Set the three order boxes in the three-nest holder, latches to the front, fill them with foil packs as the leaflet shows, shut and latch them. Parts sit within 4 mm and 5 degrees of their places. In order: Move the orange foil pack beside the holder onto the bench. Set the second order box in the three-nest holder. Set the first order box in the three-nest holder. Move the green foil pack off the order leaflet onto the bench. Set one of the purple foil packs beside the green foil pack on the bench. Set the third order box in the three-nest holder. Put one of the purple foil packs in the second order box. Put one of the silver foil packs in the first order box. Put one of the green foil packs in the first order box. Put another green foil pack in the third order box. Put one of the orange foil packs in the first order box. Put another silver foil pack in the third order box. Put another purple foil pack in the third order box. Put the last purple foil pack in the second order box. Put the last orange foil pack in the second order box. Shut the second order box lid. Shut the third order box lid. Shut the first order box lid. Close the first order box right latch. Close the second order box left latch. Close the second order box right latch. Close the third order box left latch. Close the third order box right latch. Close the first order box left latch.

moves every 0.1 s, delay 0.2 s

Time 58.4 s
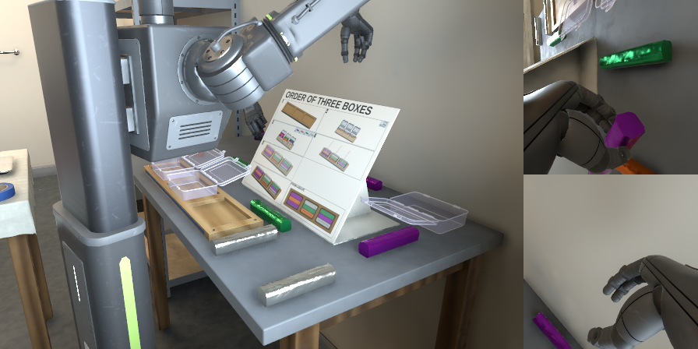C519 R559511518500600500573500568040t512513605i520565605m505565605r492534556l482533550e552469426 L499575576551583521505473596023t512480604i519444605m505443605r492464547l481465543e411514568

hold
hold
R507504488500497500500t500504500i500497500m500497500 L499500497500491500500
R516509477500494500500t501506499i500498500m500498500 L499501496501480499500
R528516461500489500500t501515497i499493499m500493498r500500498l500500498 L499503493501467498500
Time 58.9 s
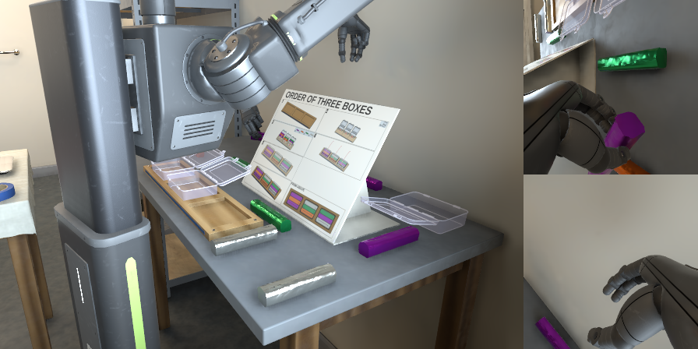C519 R558511521500600500572500570040t512513605i520565605m505565605r492534556l482533550e553469428 L497575577551583522503473596023t512480604i519444605m505443605r492464547l481465543e410514567

R537520449500485500500t500503500i500498500m500499500r500499500l501500500e520530444 L499503491502458498500
R541522440500479500500t501511498i500494499m500494499r500500499l500500499e518537435 L499504490502453498500
R542521436500473500500t500494501i501502500m500502501r500500501l500500501e513542431 L499504490502451498500
R540520433500467500500e508546433 L499504490502450497500
R539520433500462500500i500503501m500503501e503547439 L500505491502449497500
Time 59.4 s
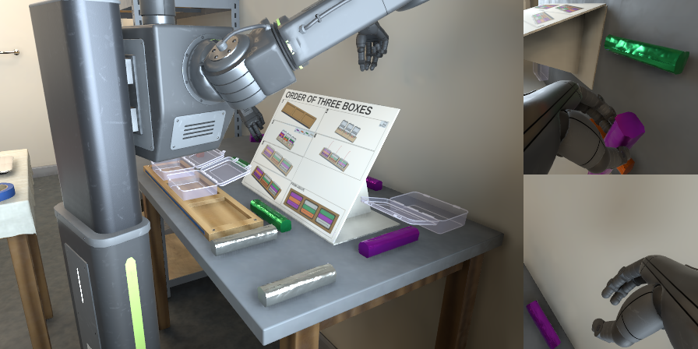C519 R569517507500600500560500580024t513523604i520560605m505560604r492534555l482533549e559477412 L496576576537582543463470588023t512480604i519444605m505443605r492464547l481465543e403512566

R538524433500458500500e499544449 L500505492502449497500
R537529436500456500500 L501505493502449498500
R533540444500456500500 L501506495503448498500
R527551453500458500500 L501506496504448499500
R516563467500464500500 L501508497504448500500e546509502
